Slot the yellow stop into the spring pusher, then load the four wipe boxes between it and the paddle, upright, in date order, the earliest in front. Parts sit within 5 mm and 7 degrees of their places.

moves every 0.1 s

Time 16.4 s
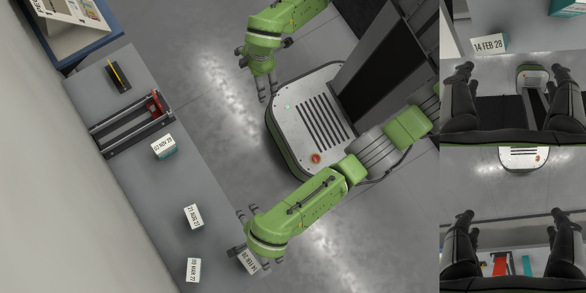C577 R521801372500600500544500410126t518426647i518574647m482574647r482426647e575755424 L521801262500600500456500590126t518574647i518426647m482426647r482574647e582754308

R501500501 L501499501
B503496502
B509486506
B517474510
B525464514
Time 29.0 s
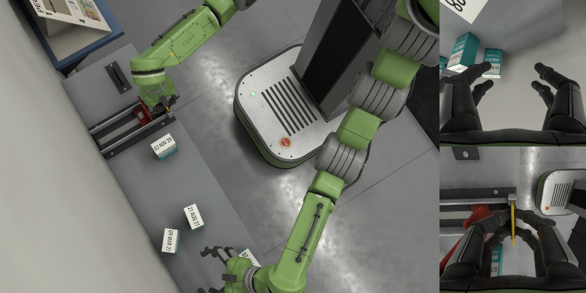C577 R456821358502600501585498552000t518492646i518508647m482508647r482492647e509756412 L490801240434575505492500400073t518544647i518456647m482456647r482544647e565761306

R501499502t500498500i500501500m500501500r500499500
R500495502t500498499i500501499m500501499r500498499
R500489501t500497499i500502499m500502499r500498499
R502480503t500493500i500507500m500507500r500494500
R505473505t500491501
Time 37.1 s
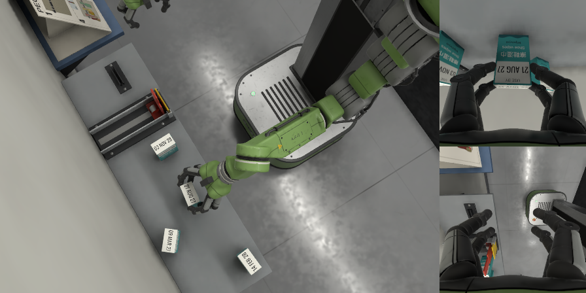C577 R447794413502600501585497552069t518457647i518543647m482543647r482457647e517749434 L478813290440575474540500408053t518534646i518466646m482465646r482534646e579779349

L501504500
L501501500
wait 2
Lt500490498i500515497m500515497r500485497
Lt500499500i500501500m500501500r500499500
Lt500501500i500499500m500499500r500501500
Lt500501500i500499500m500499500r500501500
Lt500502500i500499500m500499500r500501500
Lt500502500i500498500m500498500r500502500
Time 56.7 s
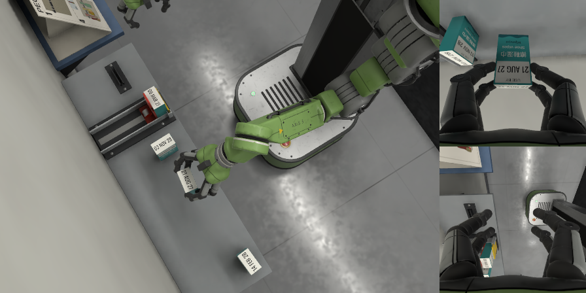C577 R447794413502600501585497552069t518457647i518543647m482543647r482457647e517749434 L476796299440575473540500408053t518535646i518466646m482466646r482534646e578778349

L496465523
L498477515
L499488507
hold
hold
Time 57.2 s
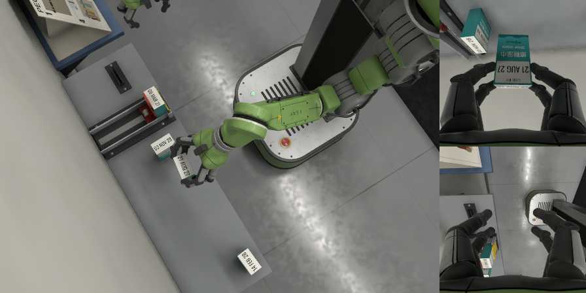C577 R447794413503600501585497552069t518457647i518543647m482543647r482457647e517749434 L475787305440576474540500408053t518535646i518466646m482466646r482534646e575775349

Lt500481495i500529491m500529491r500470491
L501499502
L499497510
L496494521500498501500
L491490537500497501500
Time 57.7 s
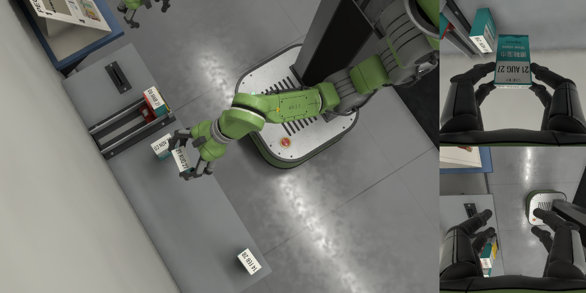C577 R447794413502600501585497552069t518457647i518543647m482543647r482457647e517749434 L473786311440575473542500409053t518535646i518466646m482466646r482534646e575775350

L487487550500496500500
L485486558500495500500
L485489560500495500500
L484496558500496500500
L482502554500496500500
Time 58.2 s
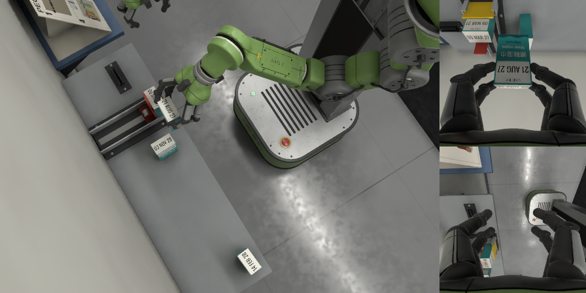C577 R447794413502600501585497552069t518457647i518543647m482543647r482457647e517749434 L465781342443575466550499413053t518535646i518466646m482466646r482534646e568773357

L479506543500497500500
L476507531
L473505517501500501500
L472502506501500501500
L474500496
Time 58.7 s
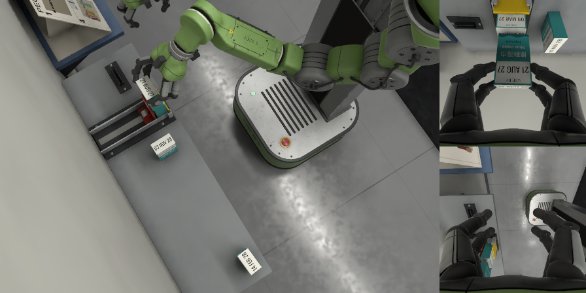C577 R447794413502600501585497552069t518457647i518543647m482543647r482457647e517749434 L450784354444575465553499415053t518535646i518466646m482466646r482535646e556769363

L477498490
L483498489
L489499492t500480495m500530491r500469491
L495499496
L500499498
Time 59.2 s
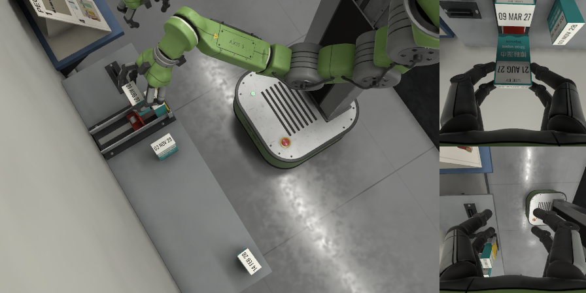C577 R447794413502600501585497552069t518457647i518543647m482543647r482457647e517749434 L443784351444575465552500415053t519535646i518466646m482466646r482535646e549766362

hold
hold
L501505499
L502513499
L502524499
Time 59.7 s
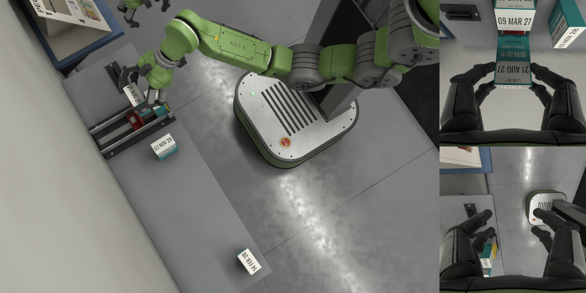C577 R447794413502600501585497552069t518457647i518543647m482543647r482457647e517749434 L443787351444575465552500415053t519535646i518466646m482466646r482534646e550767362

L502531499
L502533500
L503532500
L503528500
L503523501
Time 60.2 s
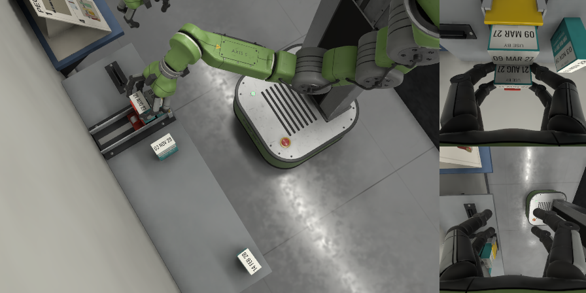C577 R447794413502600501585497552069t518457647i518543647m482543647r482457647e517749434 L444805351444575465552500415053t519535646i518466646m482466646r482534646e554771361

L503519501
L504516501500500500500
L503512501
L502507500
hold
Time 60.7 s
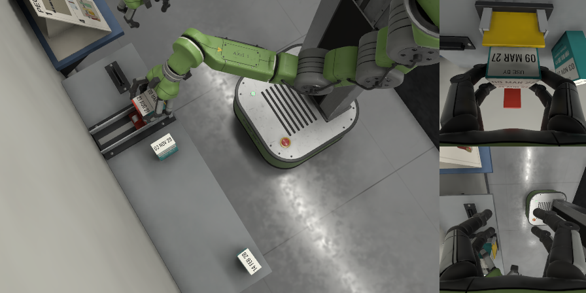C577 R447794413502600501585497552069t518457647i518543647m482543647r482457647e517749434 L445812351444575465553500415053t519535646i518466646m482466646r482534646e556772361

L501501500
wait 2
Lt500490498i500515497m500516497r500484497
L501500499t501500500i500501500m500501500r500499500
Lt500501500i500499500m500499500r500501500
L501498500t500501500i500499500m500499500r500501500
L502493501t500501500i500499500m500499500r500501500
L504486501t500502500i500498500m500498500r500502500
L506475503t500508500i500492500m500492500r500508500
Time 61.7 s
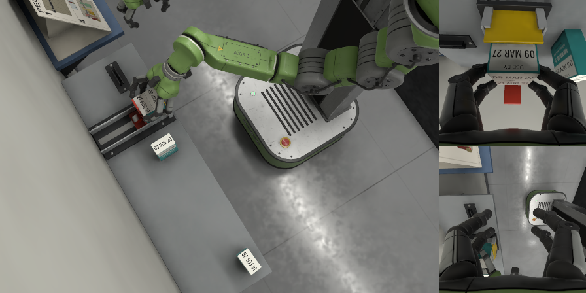C577 R446794413503600501585497552069t518457647i518543647m482543647r482457647e517749434 L445809352444575465552500415059t519538646i518462646m482463646r482538646e556772361

L509466504i500491500m500492500
L513462500t500505500i500494500m500494500r500505500
L516461493m500498500
L521463481
L526465470
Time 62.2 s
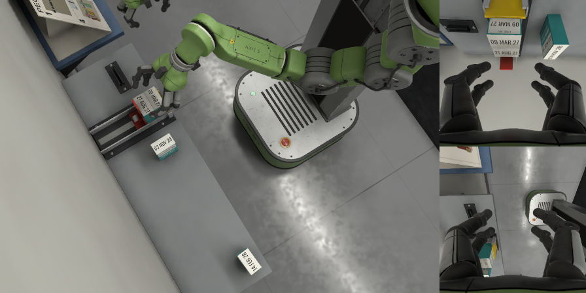C577 R447794413503600501585497552069t518457647i518543647m482543647r482457647e517749434 L453789349443575465552500415074t519545646i518455646m482456646r482544646e559770360

L529467462500499500500
L531468458
L532475457500499499500
L533485456
Re499499500 L534498455e521508491
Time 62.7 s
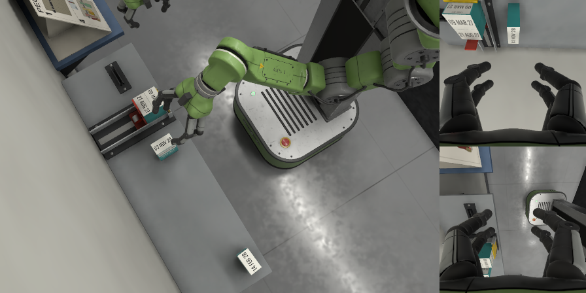C577 R447794413503600501585497552069t518457647i518543647m482543647r482457647e517749434 L469775327444575465553500415074t519545646i518455646m482456646r482544646e569770354

L535508454500498500500
L535514453
L535516453
L535517454
L535518454
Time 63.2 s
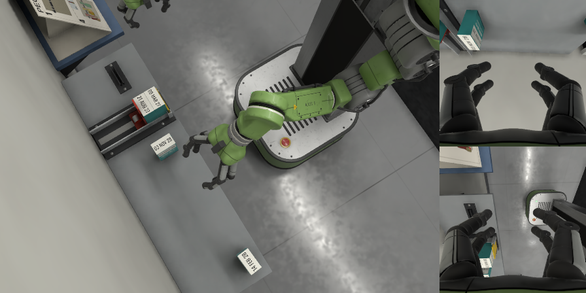C577 R447794413503600501585497552069t518457647i518543647m482543647r482457647e517749434 L487783301444575465553501416074t519545646i518455646m482456646r482544646e582775352

L535517454499499500500
L535518455
L534517454
L534517454499498500500
L535517454
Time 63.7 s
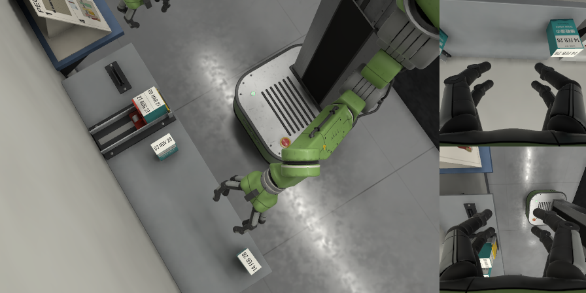C577 R447794413502600501585497552069t518457647i518543647m482543647r482457647e517749434 L506792276444575464554501416074t519545646i518455646m482456646r482544646e586777352

L535518455
L533516457
L530515461500499499500
L522511471
L514507482
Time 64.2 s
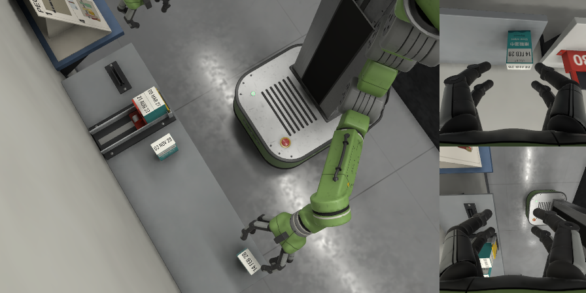C577 R447794413502600501585497552069t518457647i518543647m482543647r482457647e517749434 L522801254444575464555501416074t519545646i518455646m482456646r482544646e585777344

L507502492
hold
hold
L500499501
L500500500500499500500e501493503
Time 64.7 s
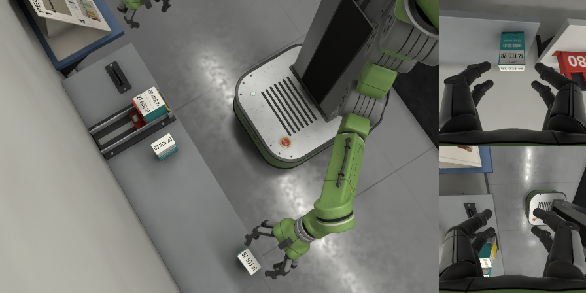C577 R447794413502600501585497552069t518457647i518543647m482543647r482457647e517749434 L524802251445575464555500417074t519545646i518455646m482456646r482544646e585777343

L499503500500498500500e500493504
L497506500499498500500e500498503
L492513497500498500500e498503499
L488518494500497500500e496503495
L488521493
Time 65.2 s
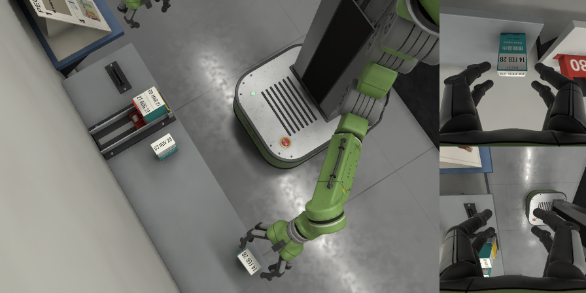C577 R447794413502600501585497552069t518457647i518543647m482543647r482457647e517748434 L520808250447575462559500419074t519545646i518455646m482456646r482544646e584776343

L490519493
L493514495
L496507497
L499503500
hold
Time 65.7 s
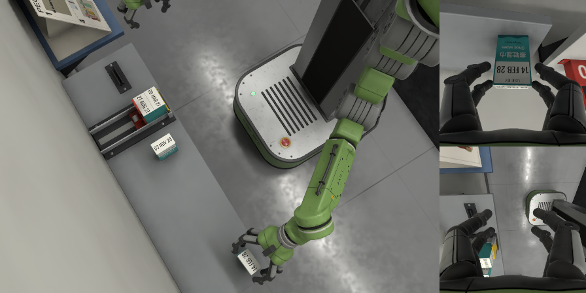C577 R447794413502600501585497552069t518457647i518543647m482543647r482457647e517748434 L516814247447575461559500419074t519545646i518455646m482456646r482544646e582776341

hold
hold
L500498500t500497500i500503500m500503500r500497500
Lt500491500i500509500m500509500r500491500
L501498500t500488500i500513500m500512500r500488500
L501498501t500494500i500510500
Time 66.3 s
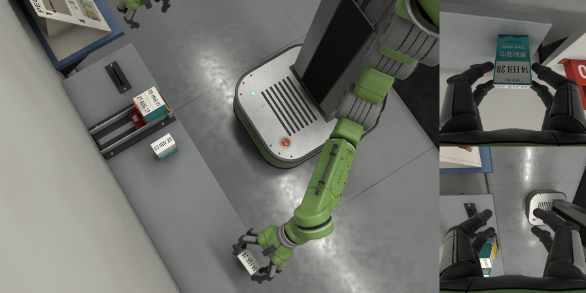C577 R447794413502600501585497552069t518457647i518543647m482543647r482457647e517748434 L516814247447575461559500419059t519537646i518462646m482462646r482537646e582776341

L501497501t499500500i500501500m500501500r500499500
L501496501t500492498i500511498m500511498r500488498
L500493502t500482496i500524494m500524494r500475494
L499486504t500475493i500534490m500535489r500465489
L496474510
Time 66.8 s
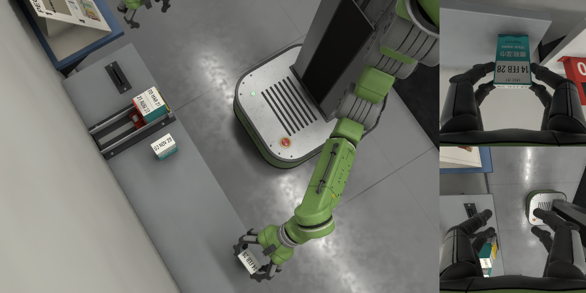C577 R447794413502600501585497552069t518457647i518543647m482543647r482457647e517748434 L516811247447575461559500419053t519534646i518465646m482465646r482534646e582776341

L493463518t500477494
L489456524
L488456526t500478494m500532490r500468490
L490465521
L494477514i500531491m500531491r500469491
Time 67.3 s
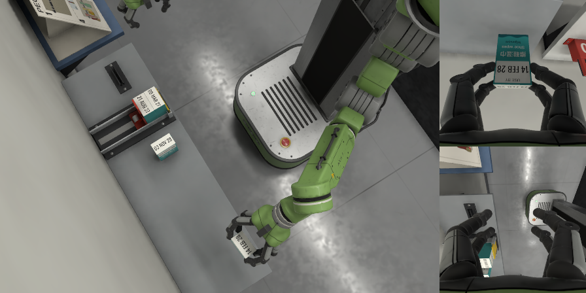C577 R447794413502600501585497552069t518457647i518543647m482543647r482457647e517748434 L511790258447575460559499420053t519534646i518465646m482465646r482534646e582773344

L497488507
hold
hold
Lt500479495i500530491r500470491
L500498503
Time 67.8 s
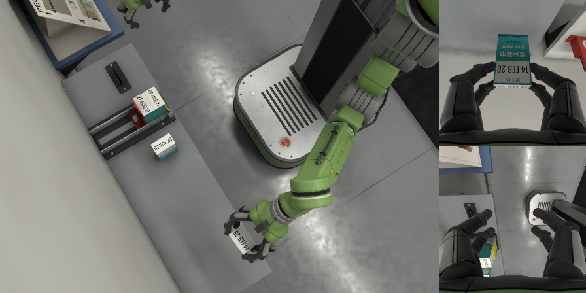C577 R447794413502600501585497552069t518457647i518543647m482543647r482457647e517748434 L510787260447575461559500419053t519534646i518465646m482465646r482534646e581772343

L496498509
L490498518500501500500
L481498531
L474498543500501500500
L470497550500502500500
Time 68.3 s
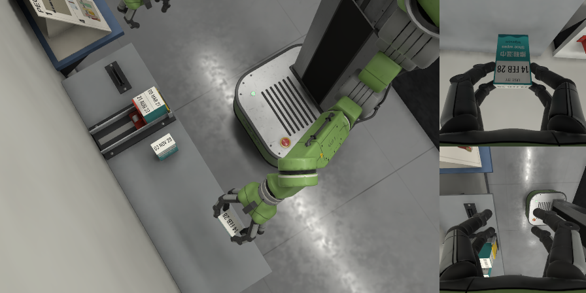C577 R447794413502600501585497552069t518457647i518543647m482543647r482457647e517748434 L502787273447575461558500419053t519534646i518465646m482465646r482534646e583773348

L468497553
L468497553500502501500
L468497553t500480495i500529492m500530491
L467497553501502500500
L467497553501502500500
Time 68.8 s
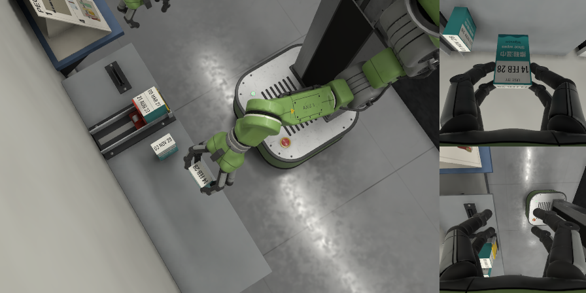C577 R447794413502600501585497552069t518457647i518543647m482543647r482457647e517748434 L483785302446575463556499417053t519534646i518465646m482465646r482534646e581772353

L467497553500502500500
L468497553500502500500
L468497553501502501500
L468497552501502501500
L468497550501503500500
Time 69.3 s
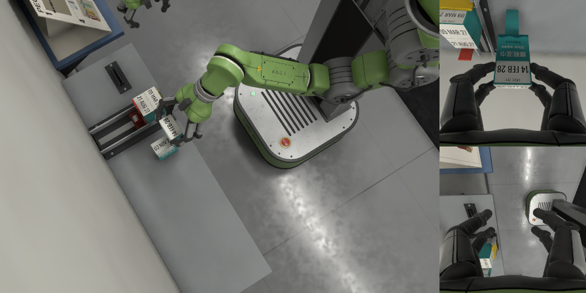C577 R447794413502600501585497552069t518457647i518543647m482543647r482457647e517748434 L465784332445575464554499416053t519534646i518465646m482465646r482534646e570769355

L468497546
L468498537
L469499527
L470500514
L472499503
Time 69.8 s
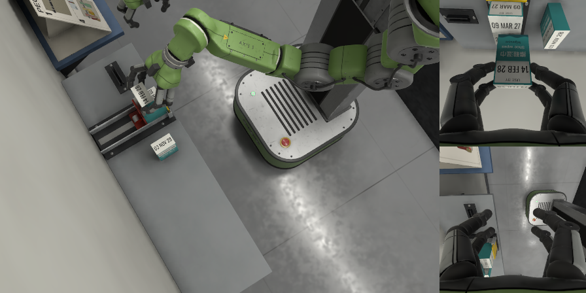C577 R447794413502600501585497552069t518457647i518543647m482543647r482457647e517748434 L446784350445576465553499415053t519534646i518465646m482465646r482534646e553764361

L476499494500501501500
L479498488
L484499489
L490499492
L495499496
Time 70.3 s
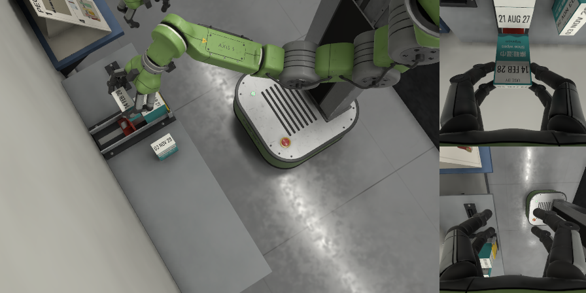C577 R447794413502600501585497552069t518457647i518543647m482543647r482457647e517748434 L436784346444576465552499415053t519534646i518465646m482465646r482534646e544760360

hold
hold
hold
L502505499
L502513499
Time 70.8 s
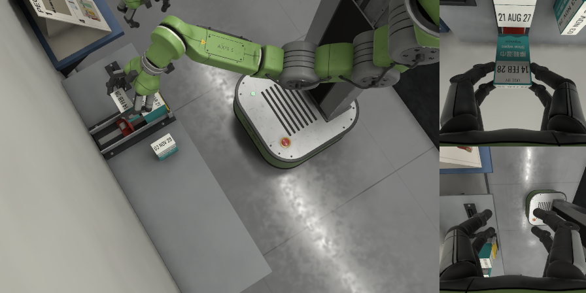C577 R447794413502600501585497552069t518457647i518543647m482543647r482457647e517748434 L436786346444575466552500415053t519534646i518465646m482465646r482534646e544760360

L502524499
L502532499
L502534500
L503532500
L503527500
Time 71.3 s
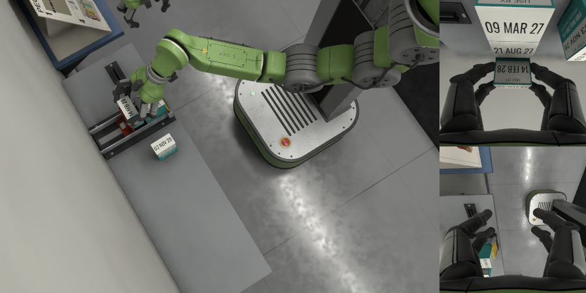C577 R447794413502600501585497552069t518457647i518543647m482543647r482457647e517748434 L436803346444575465552500415053t519534646i518465646m482465646r482534646e547764360

L503522501
L503518501
L504516501
L503512500
L502507500
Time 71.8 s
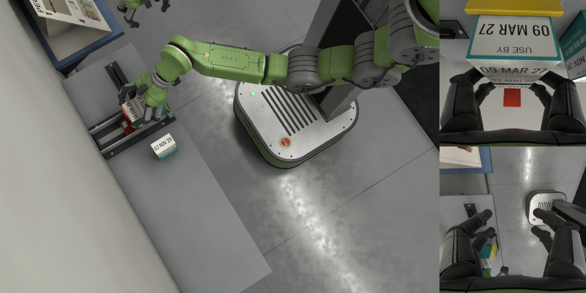C577 R447794413502600501585497552069t518457647i518543647m482543647r482457647e517748434 L437812347444575465552500415053t519534646i518465646m482465646r482534646e549767360

L501503500
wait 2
Lt500489498i500516497m500516497r500484497
L501500499t500501500i500501500m500501500r500499500
L501499499i500499500m500499500r500501500
L501498499t500501500i500499500m500499500r500501500
L501493499t500501500i500499500m500499500r500501500
L501485499t500502500i500498500m500498500r500502500
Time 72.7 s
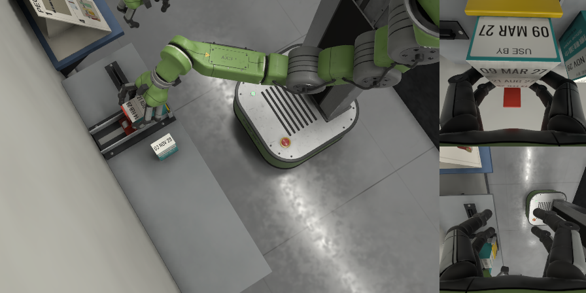C577 R447794413503600501585497552069t518457647i518543647m482543647r482457647e517748434 L437811347444575465552500415058t519537646i518462646m482463646r482537646e550767360

L501475500t500508500i500492500m500492500r500508500
L504467501500502500500i500492500
L511463504500509500500i500495500m500495500
L518464504500517499500r500502500
L526473497500528499500
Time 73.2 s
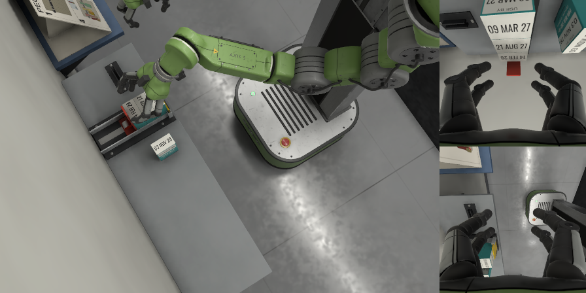C577 R447794413503600501585497552069t518457647i518543647m482543647r482457647e517748434 L441794348440575473540500408073t519545646i518455646m482456646r482544646e554766359

L532484486500537499500
L534497470501542500500
L533507457501544500500
L532512451501544500500
L529515451500544500500
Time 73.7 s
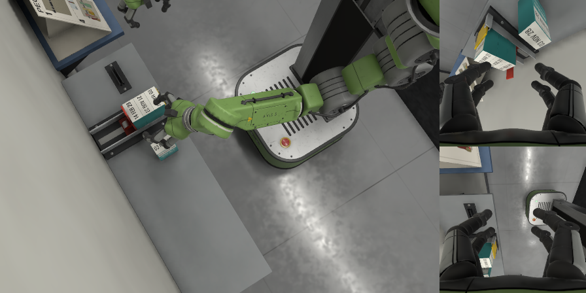C577 R447794413502600501585497552069t518457647i518543647m482543647r482457647e517748434 L458793333439576523465500406073t519545646i518455646m482456646r482544646e565768346

L520516455500542500500
L511517461500538500500
L503515473500529500500
L498511485500518500500
L499505494500508499500
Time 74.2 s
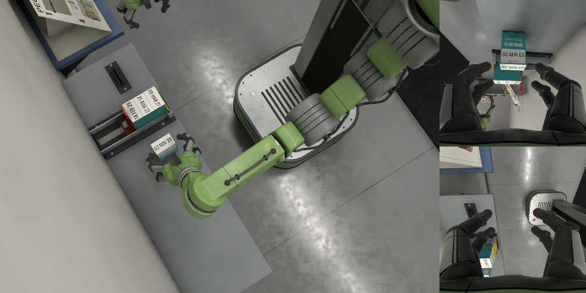C577 R447794413502600501585497552069t518457647i518543647m482543647r482457647e518749434 L463802316463575555417500444073t519545646i518455646m482456646r482544646e550759327

hold
L502499502499500500500
hold
L500500501
L498504502
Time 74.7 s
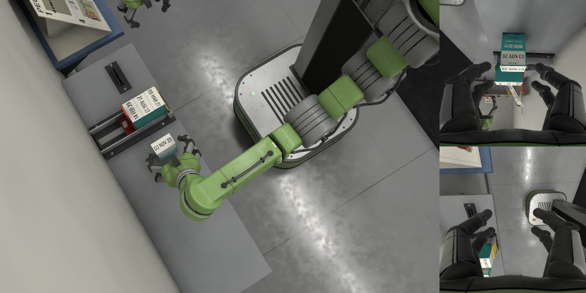C577 R447794413502600501585497552069t518457647i518543647m482543647r482457647e518748434 L464802316464576555416500445073t519545646i518455646m482456646r482544646e549759327

L497508505
L495514509
L494519513
L494520513
L494517511
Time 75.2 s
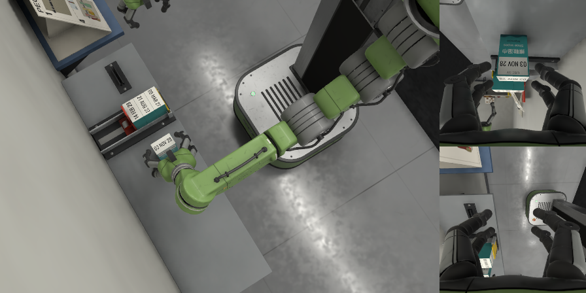C577 R447794413502600501585497552069t518457647i518543647m482543647r482457647e518748434 L460811321465576555416500446073t519545646i518455646m482456646r482544646e547761329

L496512508
L498507505
hold
hold
hold
hold
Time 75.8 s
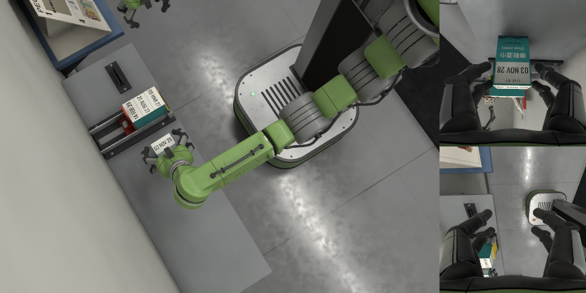C577 R447794413502600501585497552069t518457647i518543647m482543647r482457647e518748434 L459814323464576555416500445073t519545646i518455646m482456646r482544646e547762329

Lt500497500i500503500m500503500r500497500
L501498500t500491500i500509500m500509500r500491500
Lt500495500i500504500m500504500r500497500
L501498501t500493499i500510499m500510499r500490499
L501498501t500498500i500502500m500502500r500498500
L501497500t500495500i500505500m500505500r500495500
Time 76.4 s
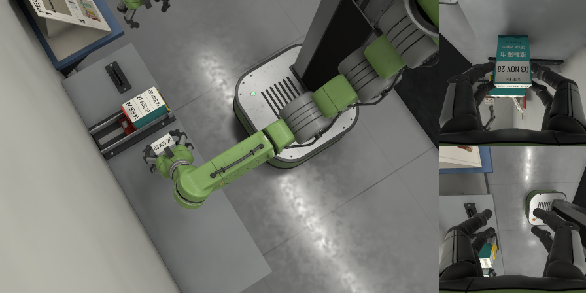C577 R447794413502600501585497552069t518457647i518543647m482543647r482457647e518748434 L459814323464576555416500445058t519537646i518463646m482463646r482537646e547762330

L501493500t500494500i500508499m500509499r500491499
L502487501t500485497i500522495m500522495r500478495
L502475503t500477494i500534490m500534490r500467490
L502463504t500477494i500534490m500534490r500466490
L502456505r500467490
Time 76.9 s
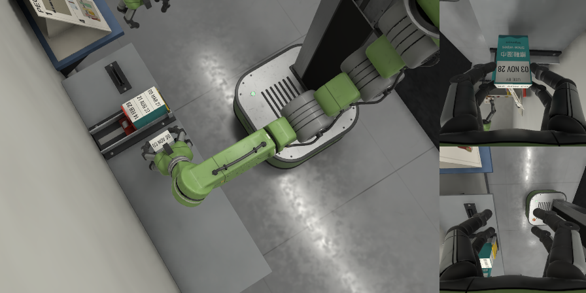C577 R447794413503600501585497552069t518457647i518543647m482543647r482457647e518748434 L459803324464576554416500445053t519535646i518466646m482466646r482535646e548760330

L502455505i500532491m500532490
L502464504
L502476503m500531490
L501488502
hold
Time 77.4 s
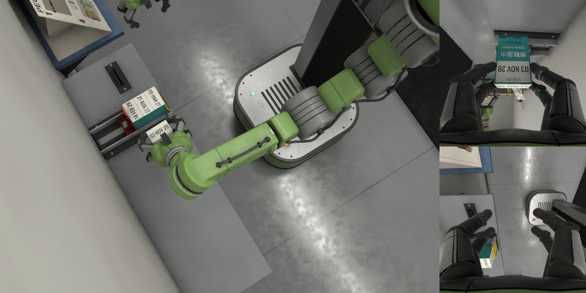C577 R447794413503600501585497552069t518457647i518543647m482543647r482457647e517748434 L459787326464576554416500445053t519535646i518466646m482466646r482535646e547755331

hold
hold
L500498503500494500500t500478494i500531490r500468490
L499497507500485500500
L497497512500473500500
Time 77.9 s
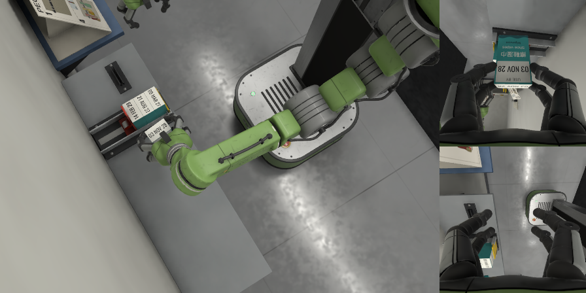C577 R447794413503600501585497552069t518457647i518543647m482543647r482457647e518748434 L458787327459576550423500437053t519535646i518466646m482466646r482535646e550758333

L494496517500463500500
L492495520499457500500
L491495521499454500500
L490495521500453500500
L489495521500454501500
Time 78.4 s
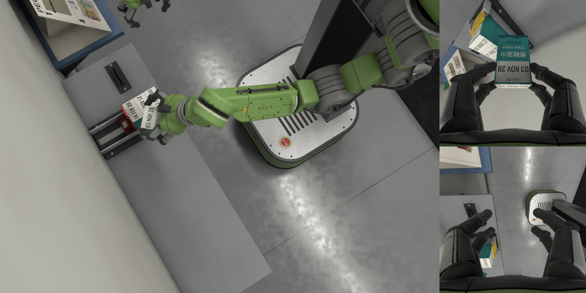C577 R447794413502600501585497552069t518457647i518543647m482543647r482457647e517748434 L453785336436577505492500400053t519535646i518466646m482466646r482535646e563766349

L487495521500457501500
L484496520500462500500
L479496518499472500500
L476498515499484500500
L474499509500493500500
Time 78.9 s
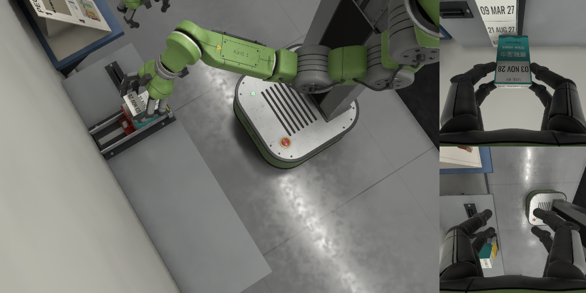C577 R447794413502600501585497552069t518457647i518543647m482543647r482457647e517748434 L443784345445576467550499413053t519535646i518466646m482466646r482535646e550760359

L474499502
L476499495
L479499490
L484499490
L490499493
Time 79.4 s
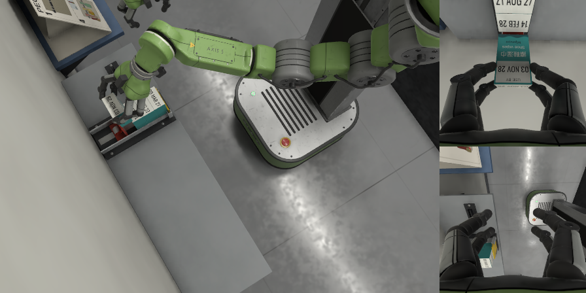C577 R447794413502600501585497552069t518457647i518543647m482543647r482457647e517748434 L430784343446577466552499414052t519535646i518466646m482466646r482535646e539754359

L496499497
L500499499
hold
hold
L501505499500500501500
